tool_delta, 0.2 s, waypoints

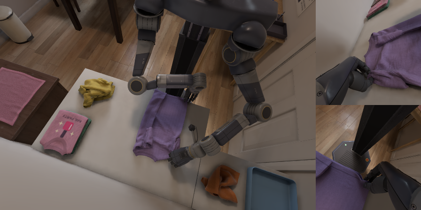R 235 812 411, -17 91 -39, 37 42 83, 0, tips 16 38 125, 22 53 126, 4 52 126, -13 47 121, -28 49 109. L 152 819 73, -1 100 0, 95 1 32, 5, tips 16 -39 122, 21 -58 125, 4 -59 124, -12 -56 122, -28 -58 109. Base. Camera 1615, 7 91 41, 100 -7 0

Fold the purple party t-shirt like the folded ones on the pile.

R500500500t501517494i499490496m500495497r500500500l500500500 L499501502500500500495t500493498i500505499m500501500r500500500l500503500 B500500500
